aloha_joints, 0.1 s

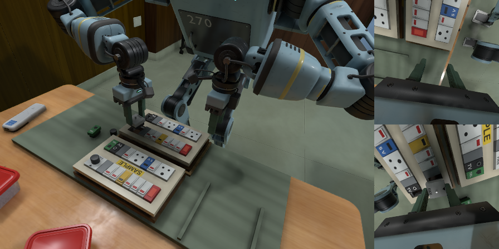R joints 106 30 -90 111 66 -86 1, 454 -93 105, 0 0 -100, 99 -15 0, 42. L joints 99 43 -81 131 65 -95 -5, 388 153 144, 0 0 -100, -100 0 0, 52. Torso joints 181. Base. Camera 869 272 519, -72 -31 -62, -47 88 9
[1.733, 0.748, -1.411, 2.288, 1.135, -1.661, -0.086, 0.47, 1.843, 0.524, -1.563, 1.941, 1.148, -1.510, 0.012, 0.38, 0.181, 0.000, 0.000, 0.000]

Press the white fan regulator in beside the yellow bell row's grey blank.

[1.735, 0.749, -1.409, 2.291, 1.138, -1.664, -0.084, 0.47, 1.873, 0.519, -1.591, 1.943, 1.166, -1.493, -0.112, 0.28, 0.180, 0.000, 0.000, 0.000]
